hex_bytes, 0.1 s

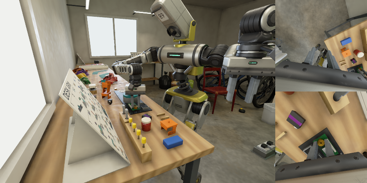R -14 310 670, 0 100 0, -100 0 0, 23. L 309 143 360, 0 100 0, -95 0 31, 38. Base. Camera 352, 0 32 95, 100 1 0

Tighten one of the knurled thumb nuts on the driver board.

800800800800800800A8F800800800800800800A7C800800800
